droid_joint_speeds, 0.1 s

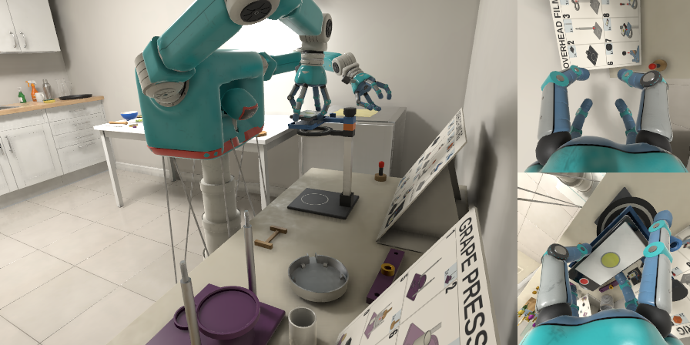R joints 114 41 -89 108 -60 78 -89, 349 -58 289, -10 -1 -99, 99 -13 -10, 51, tips 0 -31 122, 83 0 119, 0 34 122, -79 0 121. L joints 57 86 -56 121 -106 33 -99, 514 266 272, 65 -48 -59, -76 -49 -43, 56, tips 0 34 123, 35 0 123, 0 -35 123, -35 0 123. Torso joints 454. Base. Camera 579 -917 441, -39 86 -34, 92 39 -6

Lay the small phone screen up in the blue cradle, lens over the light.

[0.03, -0.01, -0.10, 0.01, 0.01, -0.09, -0.03, 0.71, 0.000, 0.000, 0.000, 0.000, 0.000, 0.000, 0.000, 0.000, 0.000, 0.000, 0.000, 0.000, 0.00, -0.01, 0.00, 0.00, -0.02, 0.00, 0.01, 0.56, 0.000, 0.000, 0.000, 0.000, 0.000, 0.000, 0.000, 0.000, 0.000, 0.000, 0.000, 0.000, 0.003, 0.000, 0.000, 0.00]
